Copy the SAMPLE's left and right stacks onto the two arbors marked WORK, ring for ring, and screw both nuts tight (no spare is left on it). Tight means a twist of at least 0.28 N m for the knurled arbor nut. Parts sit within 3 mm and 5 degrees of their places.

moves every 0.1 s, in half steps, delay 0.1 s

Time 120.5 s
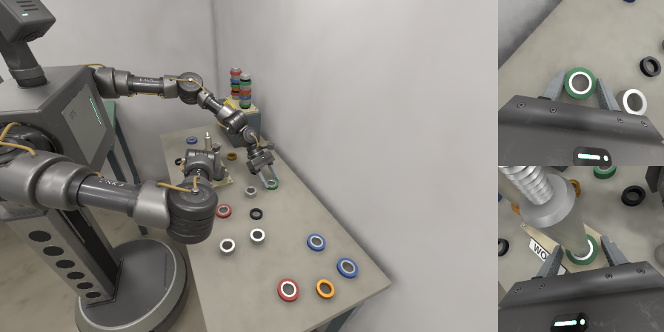C539 R470660435521571567595500470071e472597328 L527666426548571448426500432057e441589485

R499474473 L471454515
R504474464500504500500 L453444526e482436564
R512478455500506500500 L435438535
R520484445500508500500 L424438539
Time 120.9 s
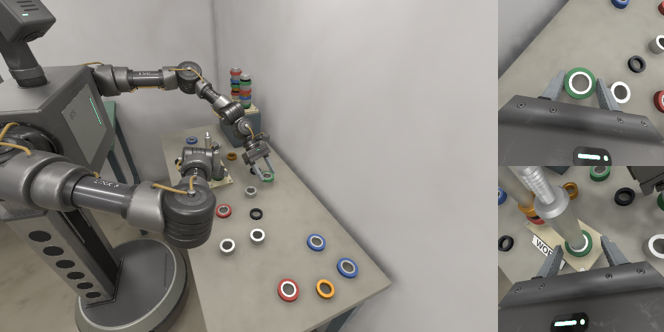C539 R471655429522571567595500469071e472593323 L521657429548570448427500432057e439579495

R528490436500512500500 L421440541
R537498430500514500500 L421442543
R542504426500516500500 L421442543
R544508427500516500500e475498435 L421442541
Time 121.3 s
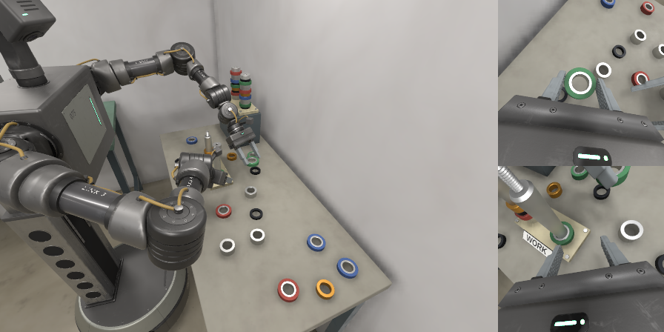C539 R478653414528571565592500460071e467591306 L502643439548570448427500432057e427563516

R545508429500516500500e475496437 L423442541
R549508430500518500500e474498440 L421442543
R549508430500518500500e473498446 L421444541e433450555
R547506429500516500500 L420446540
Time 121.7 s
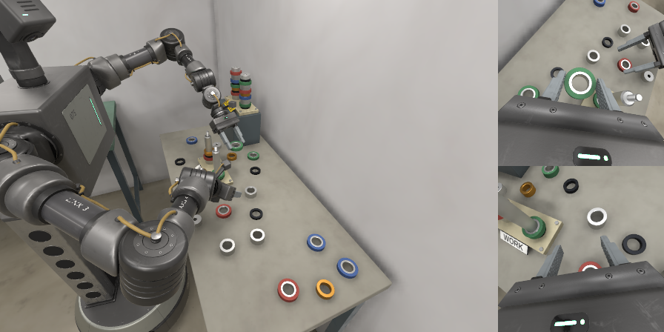C539 R488654399536571561586500448071e462591293 L485630448548570448427500432057e414553529

R548504427500516500500 L417448542
R548504427500518500500 L420460538
R548502427500518500500 L425472533
R548500427500518498500 L438490527
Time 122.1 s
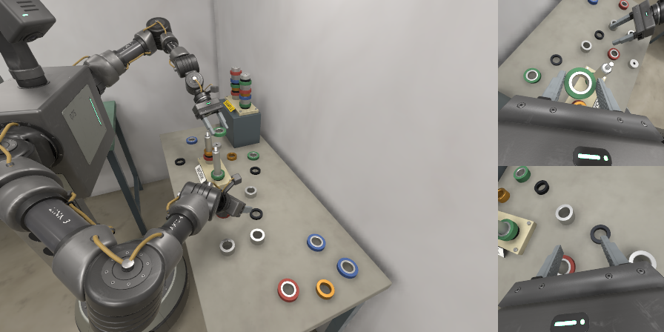C539 R498656383543571556579501438071e455590283 L468621456548570448427500432057e398547540

R545500429500516498500 L454506520
R543500433500516500500 L472520511e480526523
R540498438498514500500 L485526505e496534513
R529498454498510500500 L493530503e503528509
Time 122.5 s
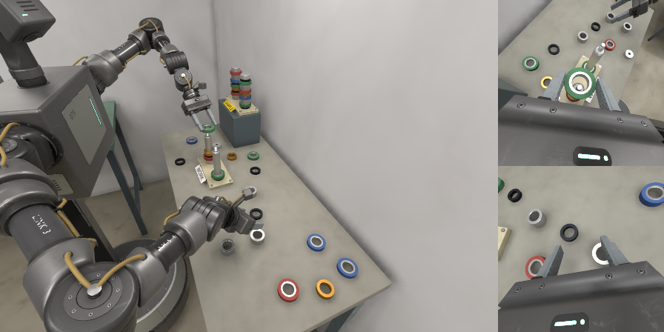C539 R506655370549570551572500430071e451590277 L460622460548570448426500432057e393550544

R517498473500506500500 L496528501
R509500485500504500500 L498516500
hold
L500500500
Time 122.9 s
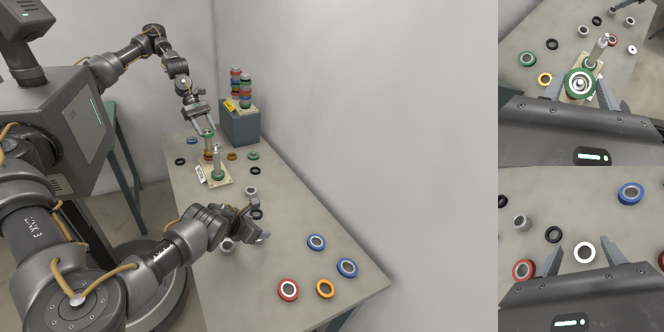C539 R511655363552571548568500426071e449589275 L459627460548570448426500432057e394555545

hold
R498502502500500500494
R500514500 L500504500
R500530498 L500508500
R500540498e502512502 L500514500
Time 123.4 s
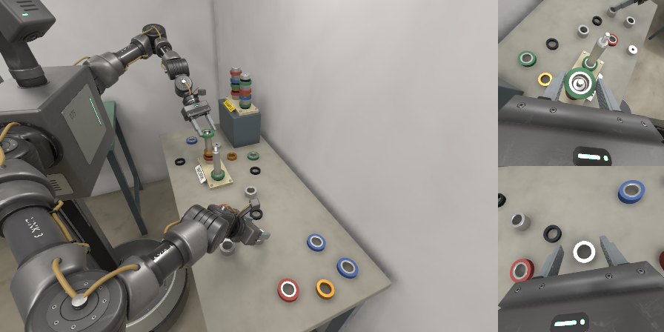C539 R511657363552571548568500426065e449590275 L459628460548570448426500432057e394555545

R500542498 L500522500
R500534500 L500536500
R498524500 L500548500
R500512500 L500558500
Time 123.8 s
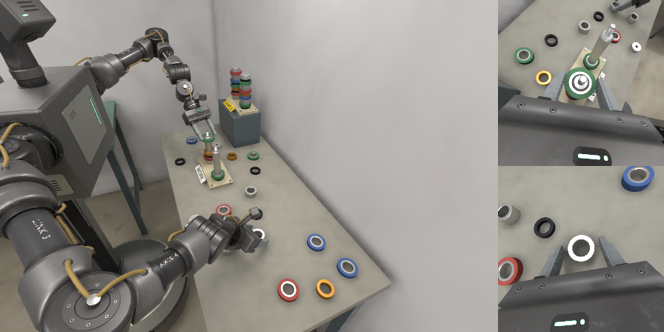C539 R511666363552571548568500426065e449594276 L459636460547571448426499432057e396561546

R500508500 L500560500e514540499
L500548500
R500502500500500500472 L500530502
L498516500
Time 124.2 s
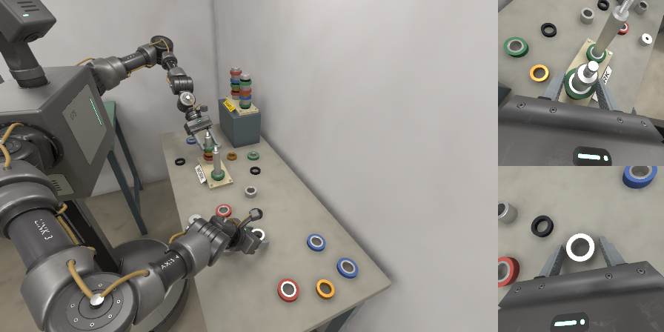C539 R511667363552571548568500426065e449594276 L459645460548571448426500432057e398567545

L500508500500500500514
L500502500
hold
L500500500
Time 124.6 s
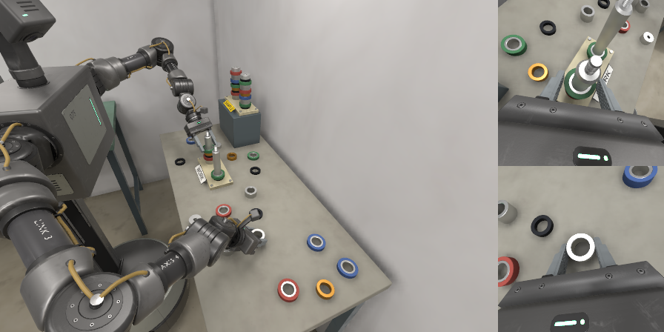C539 R511667363552571548568500426047e449594276 L459647460548570447426500432071e398569546

hold
hold
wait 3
R497488504 L493496507
R494476509 L486492512e477508514
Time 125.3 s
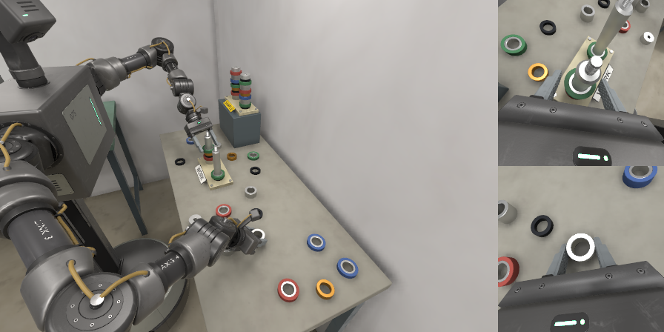C539 R511667363552571548568500426047e449594276 L459647461548571448426500432071e397569546

R488462520500498500500 L478490518e468512519
R480452533500496500500 L471490523500502500500e459508523
R470442553500492500500 L466490520500504500500
R461438570500488500500 L463494514500506500500
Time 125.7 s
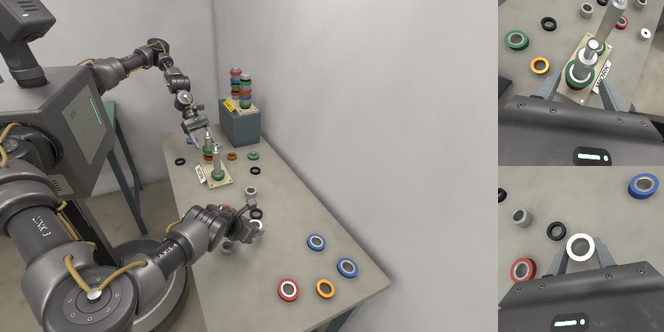C539 R508659368551571549569500428047e450591277 L454645464547571447426500433071e392570549

R455436579500484500500 L458500507500506500500
R452438583500482500500 L455508502500508500500
R454442583500480500500e538464548 L446516496500512500500
R454444583500480500500e536458557 L437522491500516500500
